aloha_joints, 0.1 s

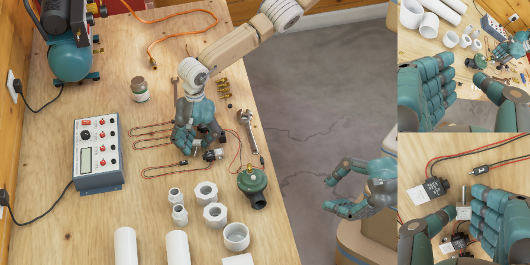R joints 46 34 30 -152 78 -135, 632 -522 929, 7 -4 -100, 47 -88 7, 23, tips 0 -26 179, 43 23 183, 14 24 183, -14 24 183, -43 23 183. L joints 45 11 57 66 -73 68, 720 18 1102, 29 -81 -51, -54 -58 61, 32, tips 0 31 180, 43 -27 183, 14 -27 183, -14 -27 183, -43 -27 183. Torso joints 689. Camera 1689 514 2359, -52 -51 -69, -61 78 -11
[0.794, 0.187, 0.988, 1.156, -1.269, 1.191, 0.20, 0.000, 0.031, 0.180, 0.043, -0.027, 0.183, 0.014, -0.027, 0.183, -0.014, -0.027, 0.183, -0.043, -0.027, 0.183, 0.811, 0.592, 0.529, -2.657, 1.360, -2.362, 0.15, 0.000, -0.026, 0.179, 0.043, 0.023, 0.183, 0.014, 0.024, 0.183, -0.014, 0.024, 0.183, -0.043, 0.023, 0.183, 0.689]

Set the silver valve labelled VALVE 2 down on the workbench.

[0.800, 0.185, 0.976, 1.156, -1.265, 1.186, 0.20, 0.000, 0.030, 0.180, 0.043, -0.026, 0.183, 0.014, -0.027, 0.183, -0.014, -0.028, 0.183, -0.043, -0.026, 0.183, 0.808, 0.590, 0.527, -2.656, 1.355, -2.360, 0.05, 0.000, -0.008, 0.173, 0.043, 0.015, 0.181, 0.014, 0.014, 0.180, -0.014, 0.014, 0.180, -0.043, 0.015, 0.181, 0.689]
